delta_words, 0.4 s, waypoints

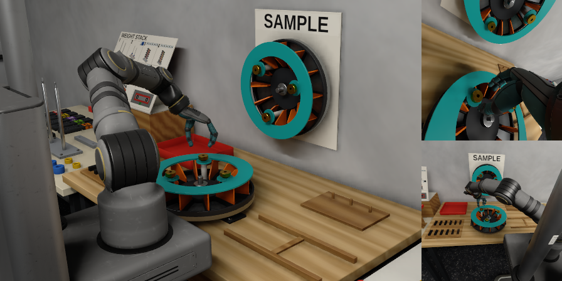R -50 478 1424, 0 100 0, 100 0 -6, 42, tips 12 12 104, 18 67 106, 3 66 105. Base. Camera 1430, -1 31 95, 100 4 0

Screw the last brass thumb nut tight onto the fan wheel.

R left 79 up 59 near 84 tipaway 0t500500500i500500500m500500500 B500500500
